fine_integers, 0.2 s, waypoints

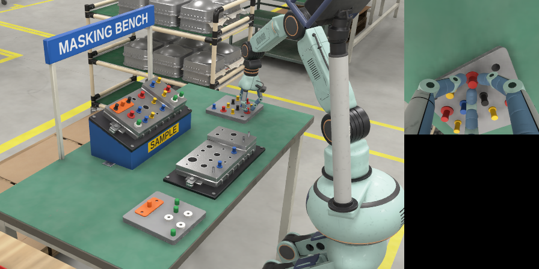R 430 -255 43, 0 1 -100, 86 52 0, 20, tips 0 -18 147, 16 9 147, -15 9 147. Base. Camera -379 1573 949, 43 -77 -46, -86 -51 4
42983,-25473,4293,-15434,-27289,-100,2035,0,-1793,14701,1631,939,14664,-1538,891,14689,0,0,0

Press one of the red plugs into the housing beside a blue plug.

42979,-25483,3677,-15439,-27297,-97,1039,0,-1190,14693,1238,643,14664,-1046,596,14691,-14,23,-1
